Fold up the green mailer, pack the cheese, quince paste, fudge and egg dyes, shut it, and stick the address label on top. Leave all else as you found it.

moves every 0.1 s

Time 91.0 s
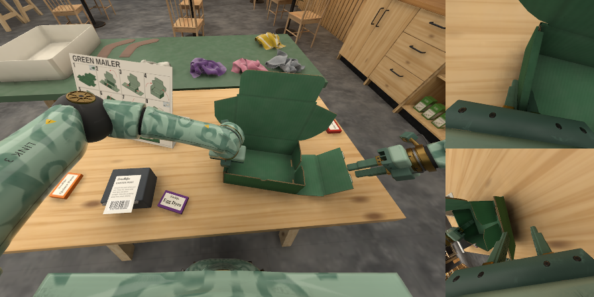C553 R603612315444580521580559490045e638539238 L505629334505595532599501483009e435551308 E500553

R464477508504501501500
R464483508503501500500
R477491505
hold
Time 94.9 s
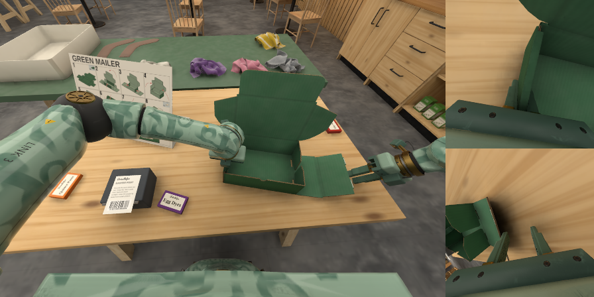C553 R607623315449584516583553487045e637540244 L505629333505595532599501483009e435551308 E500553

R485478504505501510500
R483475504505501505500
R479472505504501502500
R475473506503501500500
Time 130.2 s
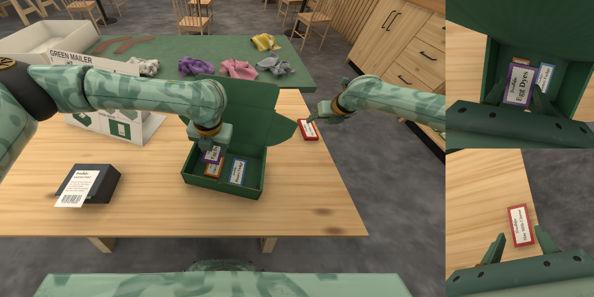C553 R593611370500589545600500499061e620543280 L492603325503599513597500475054e420536306 E500553

hold
R499502501500500500523 L500503500
R500516506 L500522502
R501531511500501500500 L499541504
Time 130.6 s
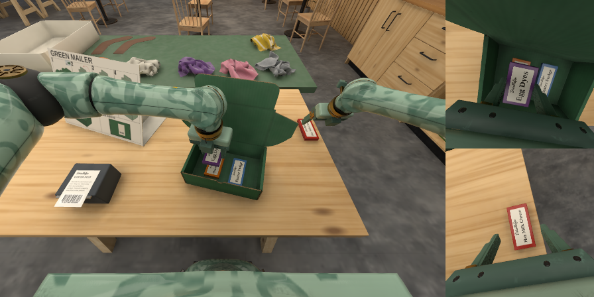C553 R593616372500589545600500499084e619545282 L492610326503599513597500475054e420539307 E500553

R502533512 L499544503
R501526509 L500535502
R500519505 L500525500
R500513503 L500517499
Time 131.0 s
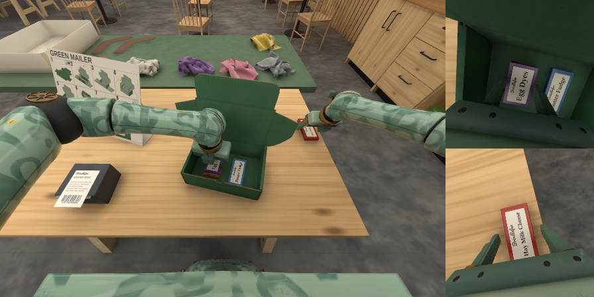C553 R593627376501589545600500498084e613551286 L492624327503599513597500475054e422550306 E500553

R500507502 L500508499
L500502500
hold
hold
R500500500500500500460 L500501500501499499513
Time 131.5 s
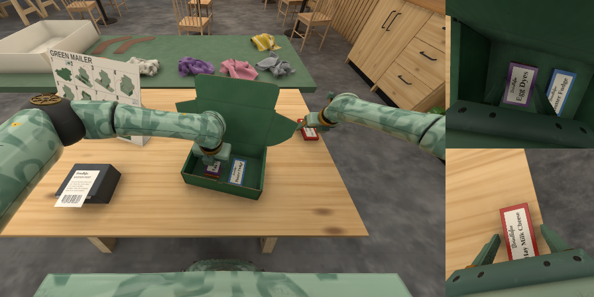C553 R593628376501589545600500498084e612553287 L492625327503599513597500475054e422551305 E500553

R500499500500500500460
R500499499500500500461 L500501500500500500500
hold
R500496499 L500494499
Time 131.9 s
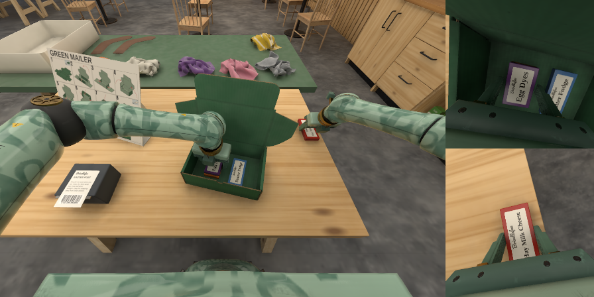C553 R594629376501589545600500498057e612553286 L492626327503599513597500476067e422551305 E500553

R499482499 L500473498
R497466497 L498451496
R491456488500501500500e514476491 L489446492
R483455478500502500500e517475486 L477455489
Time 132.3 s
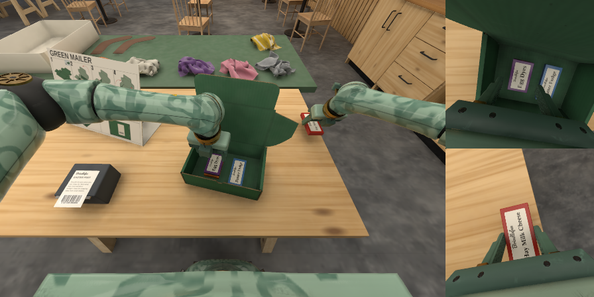C553 R592619375501589546600500498057e617546284 L491612326503599514597500476067e418540306 E500553

R478456471500502500500e516478485 L461471487499501501500
R475456468500502500500 L447486484
R473456466499503500500 L441493482499501501500
R473457466499503500500 L441494481499501502500
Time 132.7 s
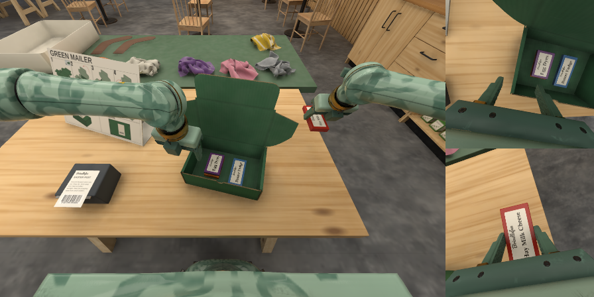C553 R581597360503589546600500494057e623537277 L470601319503599513597501474067e398534297 E500553

R474456467499502500500 L441494482499501502500
R475456467499502500500 L441494482499501502500
R474456466499503500500 L440494481499501502500
R474457466499503500500 L441494482499501502500
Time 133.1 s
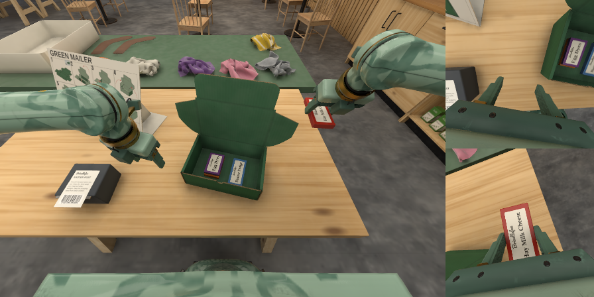C553 R570577346504589546599500490057e624529275 L444598311501599513596502473067e376533277 E500553

R474457466499503500500e494469502 L445494483
R474456467499503500500 L454495485499501502500
R474456467499503500500 L473497491
R474457467 L491499497
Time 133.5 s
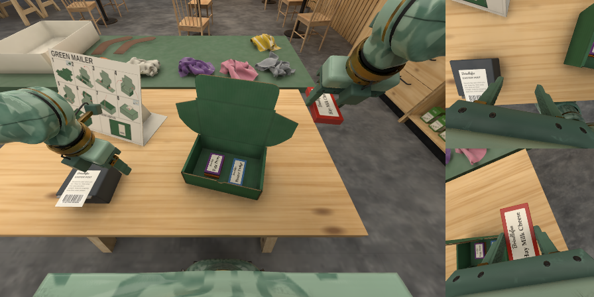C553 R559559331506589545599500486057e621515276 L426596306500599512596503471067e366535258 E500553

R474457467500502500500
R473462468500503499500 L500500499
R468486475499503499500
R464513484499503500500
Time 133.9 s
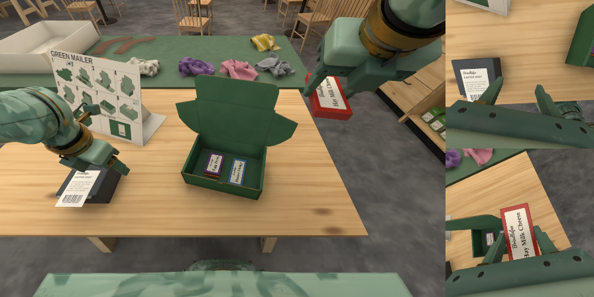C553 R546545318509589545598500482057e612499277 L425596306500599512596504471067e366535258 E500553

R466535495
R470547502500501500500
R472551505500501501500
R472552505500501501500
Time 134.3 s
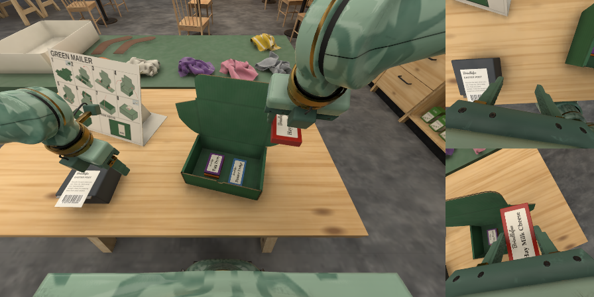C553 R532564318510589544598499479057e598501290 L425596306500599512596504471067e366534258 E500553

R472552505e466528531
R472552505500501501500e466534530
R472551505500501501500
R473550504501501501500
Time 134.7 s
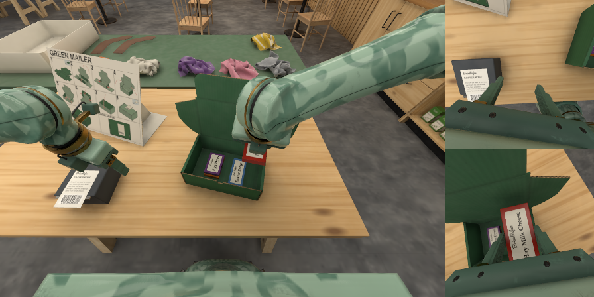C553 R520587320511589544597499477057e582514303 L425596305500599512596504471067e366534258 E500553

R477543503
R482534503
R490519501
R497506500500500500500
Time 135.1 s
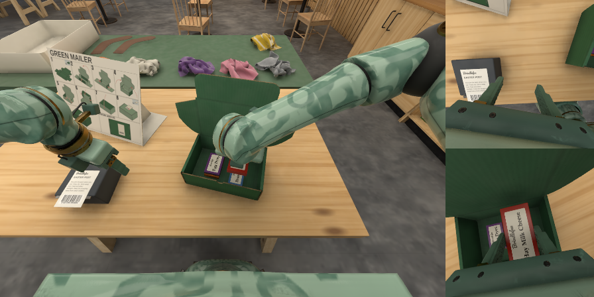C553 R512602322511589544597500476057e572525307 L425596305500599511596504471067e366534258 E500553

hold
hold
R499522500
R499543500500501500500
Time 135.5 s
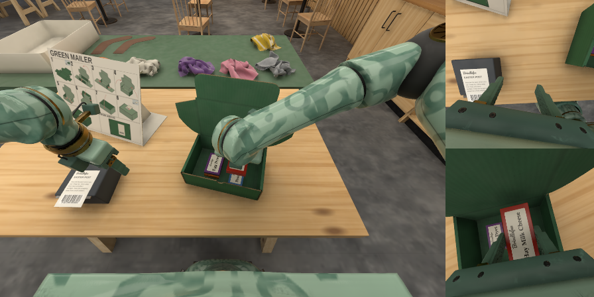C553 R512606322511589544597500476057e571528308 L425596306500599512596504471067e366534258 E500553

R500545501
R500536501
R501526500
R501517499
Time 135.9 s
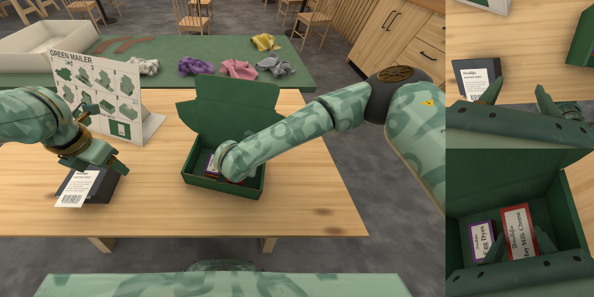C553 R512623323512589544597500475057e569540308 L425596305500599512596504471067e366534258 E500553

R500509499
R500502500
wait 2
R500499500500500500500
hold
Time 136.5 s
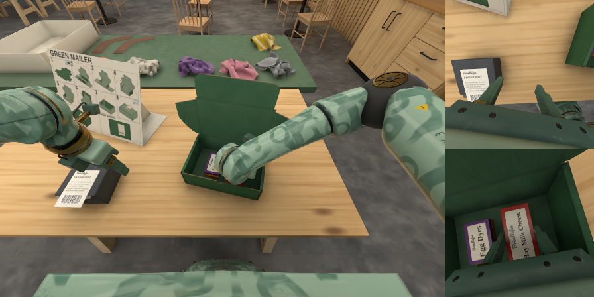C553 R512625322511589544597500475057e570542308 L425596305500599511596504471067e366534258 E500553

hold
hold
R500500499500500500512
hold
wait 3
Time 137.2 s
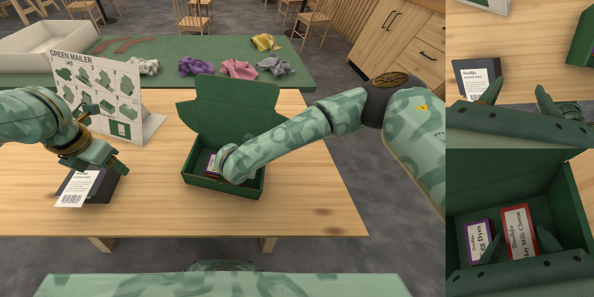C553 R512625322511589544597500475069e569542308 L425596305500599512596504471067e366534258 E500553

hold
R500499500
R500482499
R500460498
R506450495499499500500
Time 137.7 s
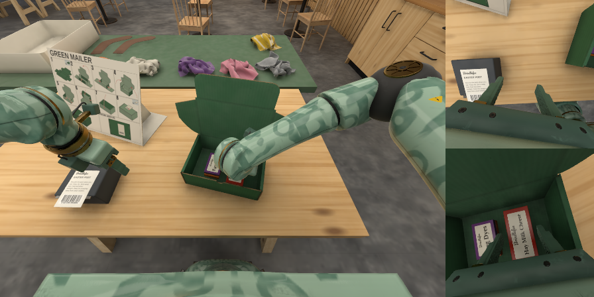C553 R512616322511589544597500475069e571536308 L425596305500599511596504471067e366534258 E500553

R514453493498497499500
R529466491495493499500
R545482488492489499500
R553492487491487499500
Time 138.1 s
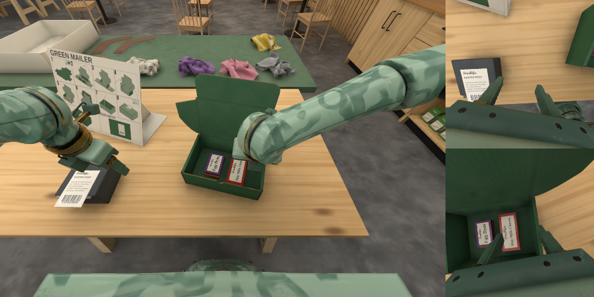C553 R524601318507592539599498486069e588525303 L425596305500599512596503471067e366534258 E500553

R554495486490487499500
R554494486490487498500
R555493486490486498500
R555494486490486499500
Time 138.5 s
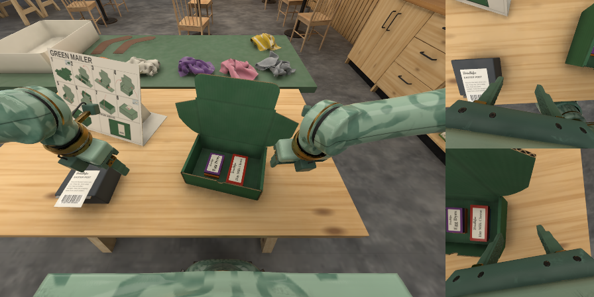C553 R548599313502596526600496507069e616526285 L425596305500599512596503471067e366534258 E500553

R555494486491487499500
R550494487491488499500
R545495488492489499500
R530497492495492499500
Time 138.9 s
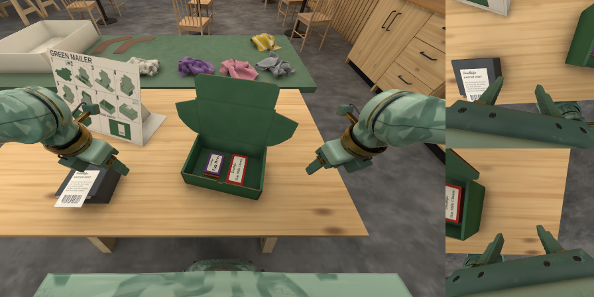C553 R570596307499599514596497526069e632530262 L425596305500599512596504471067e366534258 E500553

R513499496
hold
L499500500
hold
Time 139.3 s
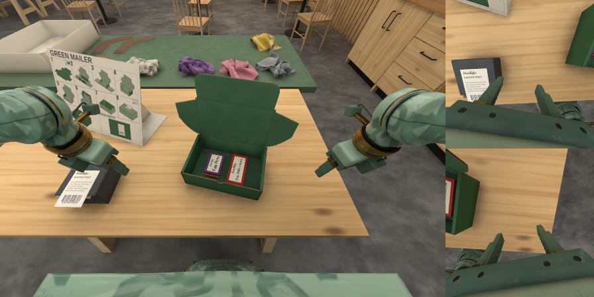C553 R574596306499599513596497529069e633531259 L425596305500599511596504471067e366534258 E500553

B495502493
B483506478
B470510461
R500497496500500500500 B461514448
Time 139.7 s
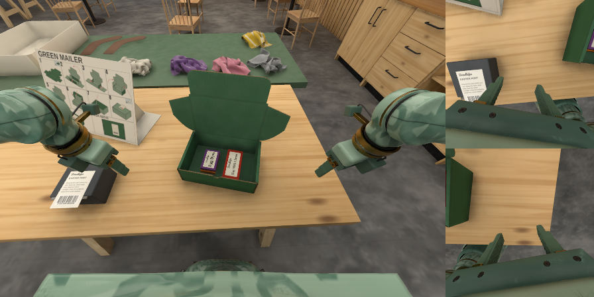C553 R574596306500599512596497529069e633531258 L425596305500599511596503471067e366534257 E500553

B458515444
B460515446
B467512456
B480507473
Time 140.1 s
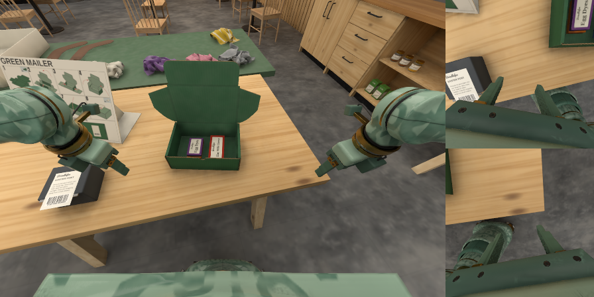C553 R574596307500599512596497529069e633531260 L425596306500599512596504471067e366534258 E500553

hold
hold
hold
hold
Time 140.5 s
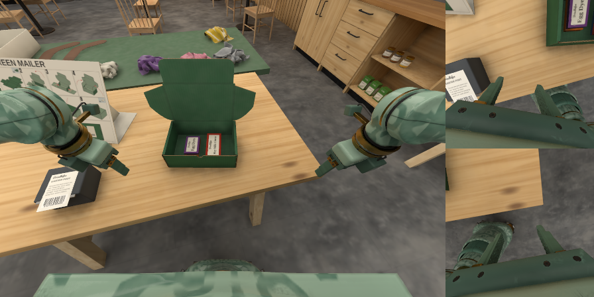C553 R574596306500599512596497529069e633531258 L425596305500599511596504471067e366534257 E500553

R486492519503488504500 L504490519500512500500
R471487542505476508500 L508482542499524500500
R467486550505473509500 L510480550499528500500
R466483549506472509500 L510479548500529499500
